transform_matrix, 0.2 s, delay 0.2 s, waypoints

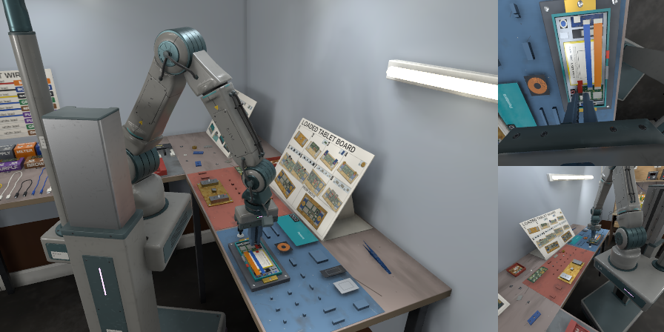R -27 -370 45, 13 6 -99, -47 88 -1, 7. Base. Camera -817 -456 636, 90 12 -41, 12 -99 0
matrix: -0.872 -0.472 0.129 -0.027 -0.468 0.881 0.062 -0.370 -0.143 -0.007 -0.990 0.045; gripper: 0.007
base: 0.000 0.000 0.000

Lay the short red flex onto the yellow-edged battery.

matrix: -0.872 -0.473 0.129 -0.028 -0.469 0.881 0.062 -0.371 -0.143 -0.007 -0.990 0.039; gripper: 0.004
base: 0.000 0.000 -0.001
